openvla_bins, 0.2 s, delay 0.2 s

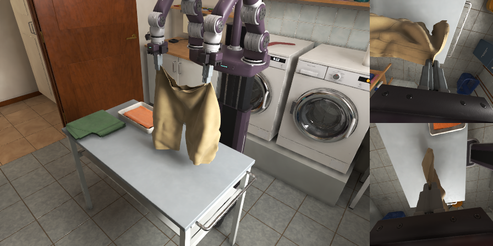R -132 -280 1251, -2 85 53, 66 -39 64, 3. L 93 -185 1067, -9 88 46, 75 37 -55, 3. Base. Camera 1727, 2 -84 -54

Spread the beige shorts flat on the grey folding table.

138 124 133 128 128 128 0 142 127 133 131 130 125 15 128 128 128
